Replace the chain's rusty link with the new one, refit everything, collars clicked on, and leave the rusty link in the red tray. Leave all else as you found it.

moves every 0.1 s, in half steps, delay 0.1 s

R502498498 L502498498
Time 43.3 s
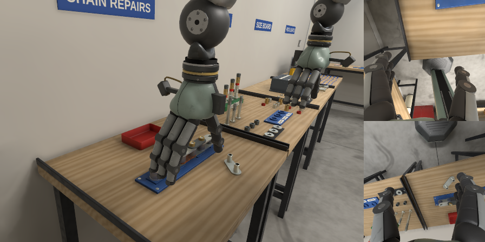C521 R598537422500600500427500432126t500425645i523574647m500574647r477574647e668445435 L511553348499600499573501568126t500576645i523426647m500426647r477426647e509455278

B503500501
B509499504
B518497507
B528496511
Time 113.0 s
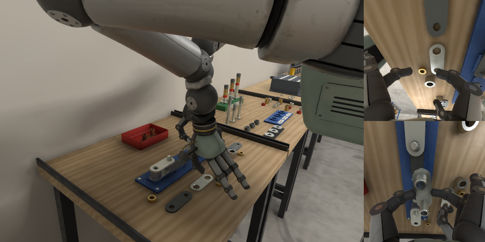C521 R515581425500600500584500446027t500475630i523593637m500519631r477590639e559481474 L527591389518598507435507576045t500532629i523400631m500470630r477397629e467485339

R486504502500510500500t500513493i500495503m500481489r500498502
hold
Rt500514493i500497502m500479488r500497501
Rt500515492r500499500
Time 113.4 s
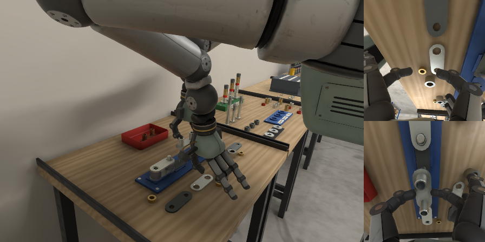C521 R512582425501600500580500440027t500475630i523588640m500519631r477588640e558481473 L527591389518598507435507576045t500532629i523400631m500470630r477397629e467485339

R504498498i500498502m500478487r500499500
R506502499502500504500t500516491i500498501m500477486r500498501
R508506497
R506508497500500502500t500517490i500497501m500476485r500497502
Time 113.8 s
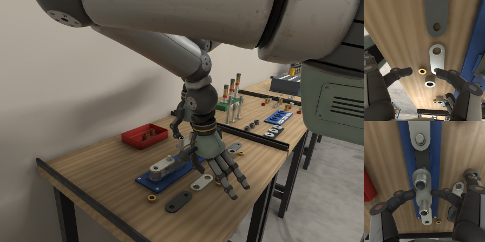C521 R512583425499600501580501440027t500475630i523585642m500519631r477585641e558482473 L527591389518598507435507576045t500532629i523400631m500470630r477397629e467485339

R504514498
R502528500t500518490i500498501m500475484r500498501
R504542498
R504550498t500519489i500498501m500473483r500498501
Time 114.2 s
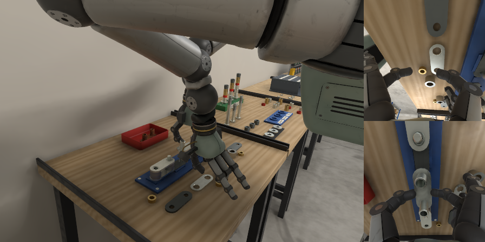C521 R513588425499600501580502440027t500475630i523583642m500519631r477583643e557486473 L527591389518598507435507576045t500532629i523400631m500470630r477397629e467485339

R504546498e493528493
R504528498t500520488i500498501m500473482r500497501e494512495
Ri500498501m500472481r500497501
hold
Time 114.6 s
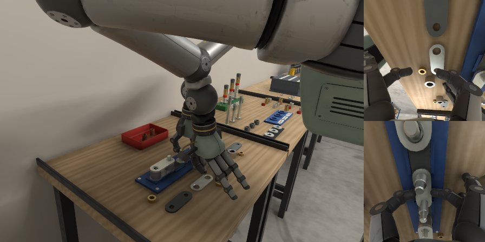C521 R513595425499600501580502440027t500475630i523581643m500519631r477580644e556489472 L527591389518598507435507576045t500532629i523400631m500470630r477397629e467485339

Rt500521487i500498501r500499501
Rt500516491m500477487
Rt500506497i500500501m500491496
Rt500499500i500501500m500499500r500500499
Ri500501499m500501500r500500499
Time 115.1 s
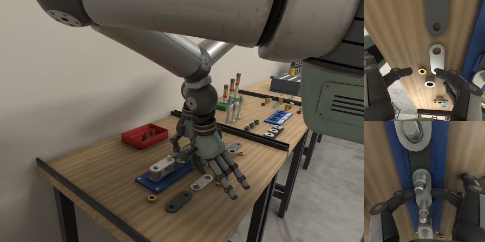C521 R513595425498600501580502440027t500474630i523580644m500519631r477579645e556489472 L527591389518598507435507576045t500532629i523400631m500470630r477397629e467485339

Rt500499500
R502498500t500498500m500502500r500501500
Rt500496500m500504500
Rt500493500i500508496m500508500r500508496
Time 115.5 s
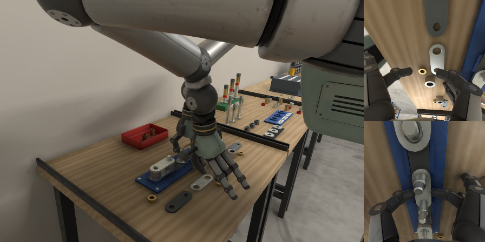C521 R513596425499600501580501441031t500472630i523580643m500521631r477579644e556489472 L527591389518598507435507576045t500532629i523400631m500470630r477397629e467485339

Ri500512494m500509500r500513493
R502496500t500497500i500516490r500514492
R504490500t500500499i500514490r500512492
R510470501i500510492r500511492
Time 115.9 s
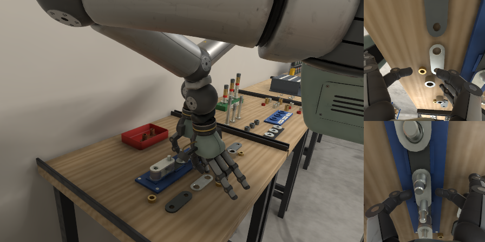C521 R513595425499600501580501441044t500468629i523596635m500529631r477594636e556489472 L527591389518598507435507576045t500532629i523400631m500470630r477397629e467485339

R519450506498498502500i500506495 L504498502
R539440512494494501500i500504497r500505496 L513490513
R560444519490492501500r500502498 L525486529
R578472524490490501500 L543498553
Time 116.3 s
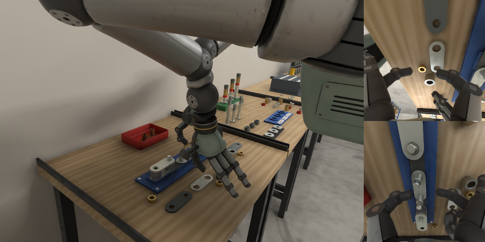C521 R520583427498600497583500443044t500468629i523603629m500530631r477602630e565482480 L529590392518598507435507576045t500532629i523400631m500470630r477397629e468484343

R588502527488488501500 L555514570
R592520528486486501500 L550524562e530522582
R592524528486486501500e591520556 L534524542e523516553
R590524524488488501500 L516514518
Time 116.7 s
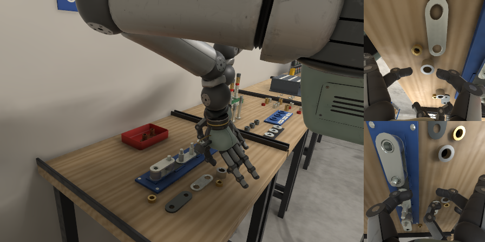C521 R540586433498599487588496452044t500468629i523603629m500530631r477602629e584485494 L538594404518598506435507576045t500532629i523400631m500470630r477397629e474488360

R584522521488488501500 L506504503
R565526515492490499500
R539528510496494500500
R516518502498498500500
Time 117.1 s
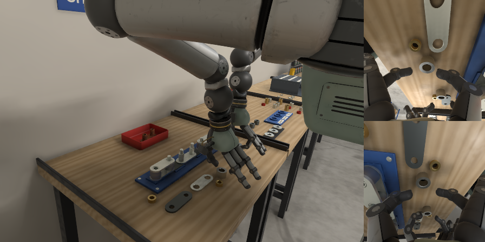C521 R554592437498598480591494459044t500468629i523603629m500530631r477602629e599490500 L539595405518598507435507576045t500532629i523400631m500470630r477397629e474489361

hold
hold
R500498498
hold
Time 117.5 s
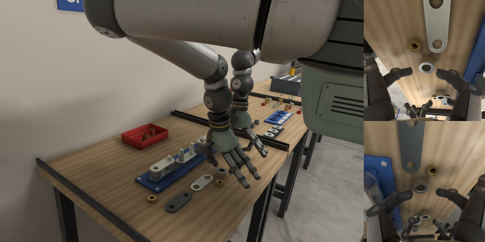C521 R554593437498598480591493459044t500468629i523603629m500530631r477602629e600490500 L539595405518598507435507576045t500532629i523400631m500470630r477397629e474489361

L500498498
L498498498
hold
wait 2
R498516500t500505500m500496499 L500514496t500495500i500498498m500503500
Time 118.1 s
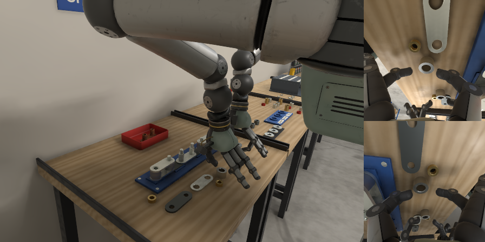C521 R554593437498598480591493459044t500468629i523603629m500530631r477602629e600490500 L539595405518598507435507576045t500532629i523400631m500470630r477397629e474489361

R496530504t500506500m500495499 L500528496t500493500m500505500
R498522502t500506500m500495500 L500522498
Rm500495500 Lm500504501
R500500496t500503500m500495500 Lt500497500m500504501
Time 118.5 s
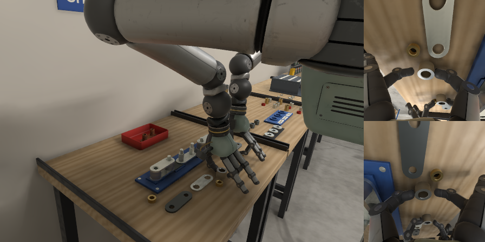C521 R553597438498598480591493459034t500473629i523603629m500525630r477602629e599493500 L538599405518598507435507576035t500527629i523400632m500474630r477397629e474492361

Rm500495500 Lm500505500
Rt500503500m500495500 Lt500497500m500505500
Rt500500499m500497499 Lt500497500m500505500
Rt500505497i500497503m500490495r500496504 Lt500499498m500504498r500501501
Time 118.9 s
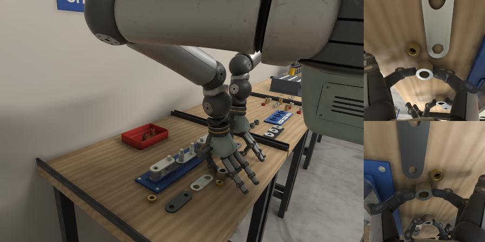C521 R553597437498598480591493459028t500475629i523603629m500521631r477602629e599493500 L539599405518598507435507576029t500525630i523400632m500478631r477397629e474492361

Rt500510495i500494505m500483491r500494505 Lt500495496i500500499m500511494r500505504
Rt500511495i500494505m500482490r500494505 Lt500490494i500503502m500518489r500506505
R502496498t500513494i500494505m500481490r500494505 L500498498t500489494i500505504m500518490r500506505
R502490498i500494505m500481491r500494505 L500490498t500487494i500505504m500518491r500506505
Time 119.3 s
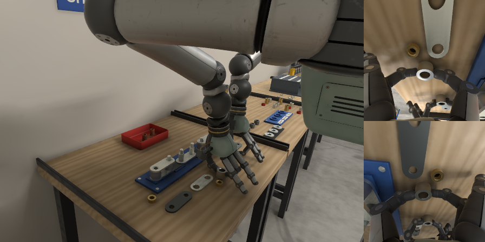C521 R553597437498598480591493459025t500476628i523597634m500519629r477597634e599493500 L538599405518598507435507576026t500524628i523405636m500481629r477402633e474492361

R498482498t500514494i500494505r500493505 L498480498i500503502r500506505
R485470494i500494504 L488470503i500502502r500507505
R465460490e471468491 L473462509i500502501m500519491r500507504
R441458488i500497502m500481489r500496503 L452460517
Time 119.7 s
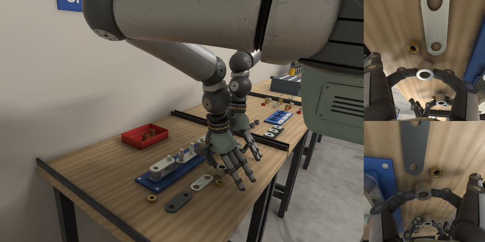C521 R551593437498598480591493459025t500476629i523590639m500519630r477590639e596489499 L537594406518598507435507576026t500524629i523409639m500481629r477409639e473488358

R421462484i500495503r500495503 L433462525r500506503
R412464481r500496502 L425464528i500498499r500507504
R412466481i500497502r500499500 L425464528e493468473
R414466481i500498501r500499501 L424462530r500506503e496468479
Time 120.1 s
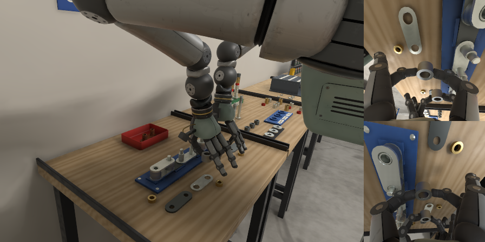C521 R534585434498598480591493459025t500476629i523586642m500519630r477585642e583484493 L522586411518598507435507576025t500524629i523414642m500481630r477417643e471481352

R418468481r500497502 L429466529e498472484
R437482487r500497501 L448480521
R459496492i500499500r500502499 L466494513
R480500496i500498501r500501499 L485502506
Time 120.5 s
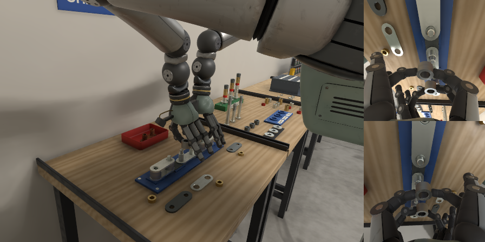C521 R518580431499598480591493459025t500476629i523584643m500519630r477582644e573482487 L508581417518598507435507576025t500524629i523412641m500481630r477421645e471477350

Ri500498501r500499500
Ri500497501r500500499 L502498498502500502500
Rr500498501
Ri500498501r500496502 L502498498
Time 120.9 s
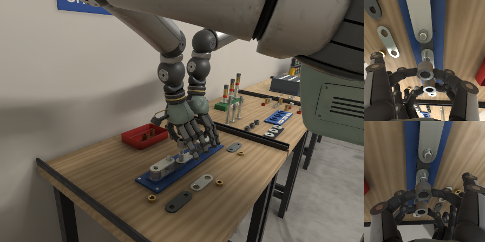C521 R516580431498598480591493459025t500476629i523581644m500519630r477584642e572483486 L507581417518598507435506576025t500524629i523412640m500481630r477421645e471477350

R502500498i500497501
hold
L504498500
hold
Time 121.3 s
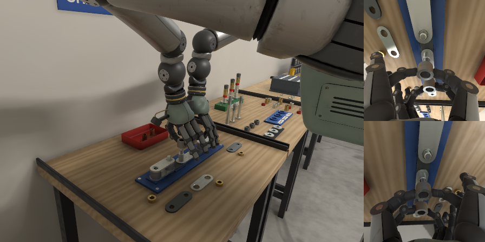C521 R516580430498598480591493459025t500476629i523577645m500519630r477580645e572483486 L507582417518598507435506576025t500524629i523412640m500481630r477421645e471477350

R502498498 L504500498
hold
hold
hold
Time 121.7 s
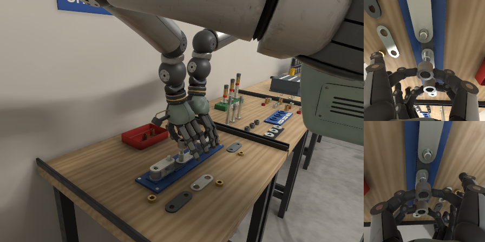C521 R516580430498598480591493459025t500476629i523577645m500519630r477579645e572483486 L507582417518598507435506576025t500524629i523412640m500481630r477421645e471477350

R504506498500500502500 L500506500504498500500
R506512499502500504500 L498514500508498501500
R504518498502500504500 L498522498
R502522498 L500524498
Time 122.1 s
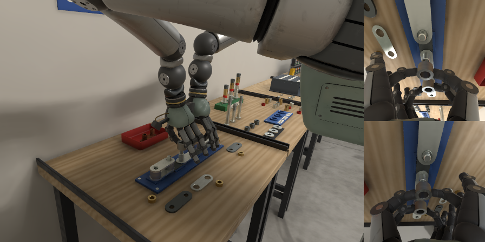C521 R517583430496598481591495459025t500476629i523577645m500519630r477579645e572484487 L507585418517598511434503575025t500524629i523412640m500481630r477421645e470480348

R502522498 L502522500
R502520500 L502518500
R502530500 L502530498
R504542498 L500542498
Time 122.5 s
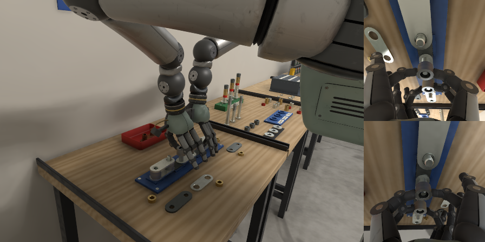C521 R517589431496598480591495459025t500476629i523577645m500519630r477579645e572488487 L507591418517598511435503576025t500524629i523412640m500481630r477421645e470484350

R502530498 L500530498
hold
hold
hold
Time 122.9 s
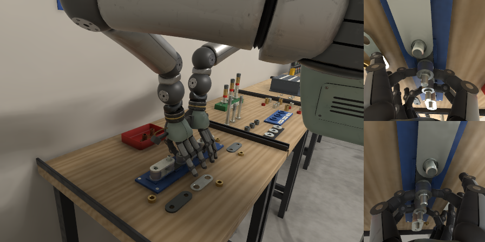C521 R517593430496598480591496459025t500476629i523577645m500519630r477579645e571491486 L507595418517598511435503576025t500524629i523412640m500481630r477421645e470486350

Rt500510495m500485493r500499500 Lt500490495m500514494r500501500
Rt500503499m500494498 Lt500497498m500505498
R502498498t500499500m500499500r500501500 Lt500501500m500501500r500499500
Rm500501500r500501500 Lm500499500r500499500
Rt500499500 L502498500t500501500
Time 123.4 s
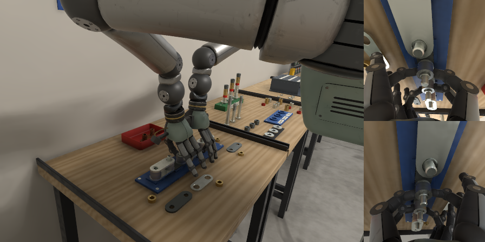C521 R517593430496598480591495459028t500475629i523577645m500521631r477580645e571491486 L507595418517598511435503576029t500525629i523412640m500479630r477421645e470486350

Rt500499500m500501500 Lt500501500m500499500
Rt500497500m500503500 Lt500503500m500498500
R502496498t500493500i500508496m500508500r500507496 L502496498t500507500i500495497m500492500r500492496
R502486498t500491500i500514493m500509500r500513492 L502486498t500508500i500494496m500490500r500486492
R504474500t500495500i500514492r500514492 L502474498t500504500i500494496m500493500r500486492
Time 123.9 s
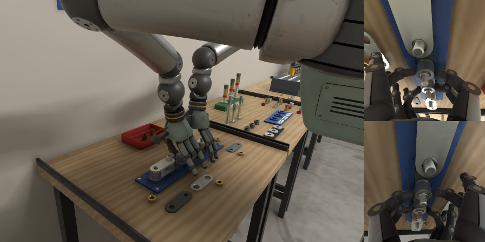C521 R517592430496598480591495459040t500469629i523584642m500527631r477585642e571490486 L507594418517598511435503576040t500530629i523409638m500473630r477415642e470486350

R517466508502504500500t500499500i500513491m500503500r500513491e513472507 L507460493500498502500i500494495m500497500r500487491
R536462518504506498500i500512491r500511492 L514454483498496504500i500495496r500490492e501464492
R557464532506508497500r500505496 L526462463493492507500i500493494r500492493
R574472542508510497500r500507494 L540480444491486511500i500494495
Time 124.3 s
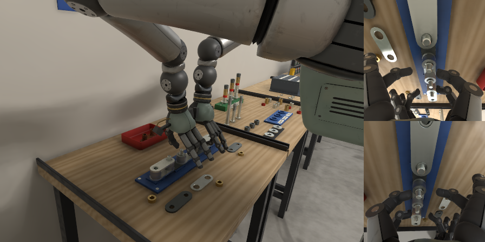C521 R524584434496599483589496455044t500468629i523599632m500530631r477598633e577484490 L509585414514599509432503573045t500532629i523402633m500470630r477401632e470479348

R583490547510512497500i500504497r500504496 L547510437491484513500r500497497
R586508545511512495500r500503497 L545536436489484513500
R584520545511512495500 L543550438489484513500i500499499r500499499
R582524545511512495500 L538550444491486511500e514532542
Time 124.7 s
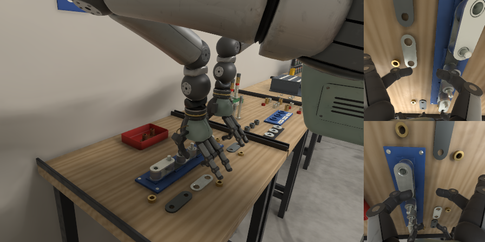C521 R542585445497600491585498447044t500468629i523603629m500530631r477602629e591483497 L519591400503600503423501564045t500532629i523398630m500470630r477398629e471482353

R582526545511512495500 L529544457493490507500e513530534
R578528541511510495500e552508518 L517536474495494506500e507522525
R561528531508508497500 L507520489e503518510
R536526518506506499500 Le500506502
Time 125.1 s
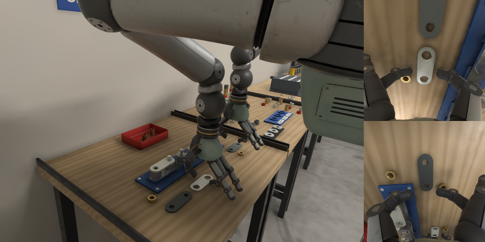C521 R558591454499600498580499441044t500468629i523603629m500530631r477603629e603486501 L523599394499600500420499560045t500532629i523397629m500470630r477398629e473487358

R519516508 L500500498
hold
R500500498
hold
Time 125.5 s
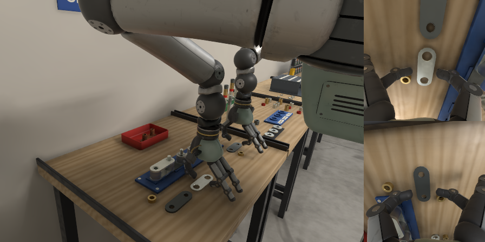C521 R560594455500600500580500439044t500468629i523603629m500530631r477603629e604487501 L523599394499600500420499560045t500532629i523397629m500470630r477398629e473487358

hold
hold
L500498496
R498496496
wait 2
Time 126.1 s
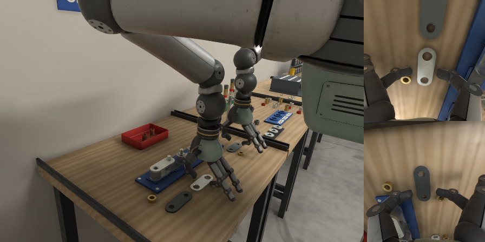C521 R560594455500600500580500439044t500468629i523603629m500530631r477603629e604487501 L523599394499600500420499560045t500532629i523397629m500470630r477398629e473487358

hold
L502508500t500495500m500503500
L502518502t500493500m500505500
hold
